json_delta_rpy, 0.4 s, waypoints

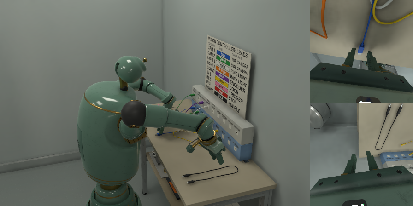R 409 -429 1017, 41 10 -91, -24 97 0, 31. L 351 205 833, -28 1 -96, -4 -100 1, 35. Base. Camera -135 -1414 1766, 25 88 -40, 96 -28 -3

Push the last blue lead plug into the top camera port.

{"right": {"position": {"x": 0.1, "y": 0.2, "z": 0.1}}, "left": {"position": {"x": 3.6, "y": 1.3, "z": -19.3}, "rotation": {"roll": 0.2, "pitch": -0.4, "yaw": 0.5}, "grip": 0.27}, "base": {"forward": 0.2, "left": 0.1, "turn_left": 0.0}}
